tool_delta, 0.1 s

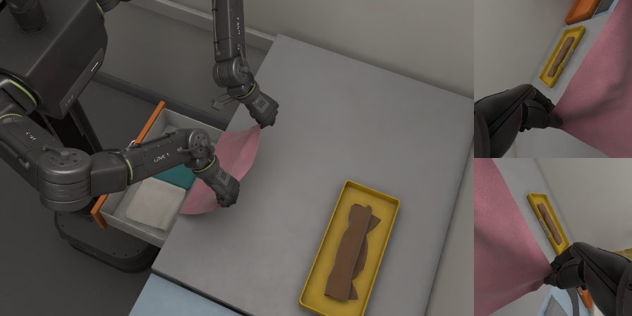R -43 1139 484, -16 95 -27, 96 8 -28, 0, tips 13 34 105, 21 40 105, 6 42 107, -9 36 47, -18 35 43. L 61 1140 710, 6 98 21, -80 -8 59, 0, tips 13 -34 106, 21 -41 105, 4 -39 106, -9 -36 47, -18 -35 43. Base. Camera 2172, -1 88 47, 100 1 0

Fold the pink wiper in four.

R499537515497501501500t501513495i497493497m499493496r500500500l500500500 L496463516504501499500t500485495i497508497m500506497r500500500l501501501 B500500500
